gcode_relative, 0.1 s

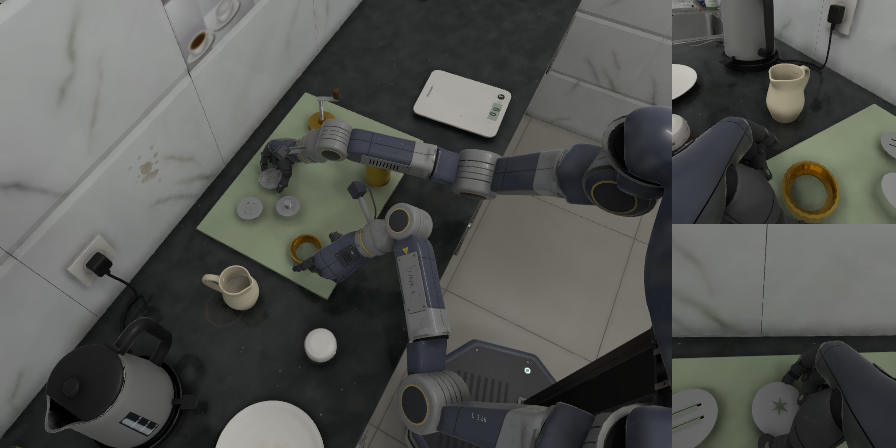R 734 -276 926, 31 35 -88, 76 -65 2, 38, tips 15 10 124, 15 81 126, 6 44 70, -10 41 62, -21 40 56. L 569 -96 960, 53 -31 -79, -50 -86 0, 63, tips 15 6 124, 15 -100 125, 6 -44 74, -10 -40 66, -22 -39 59. Base. Camera 379 317 1881, 16 -46 -87, -96 -27 -3

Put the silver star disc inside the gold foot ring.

T1 G91 G1 X-1.1 Y0.7 Z4.3 A0.0 B0.0 C0.0 S22.8
T2 G91 G1 X0.0 Y4.3 Z1.6 A0.0 B-0.2 C-0.2 S59.0
T2 M100 (thumb) 0.0 -4.7 0.0
T2 M100 (index) 0.0 5.0 0.0
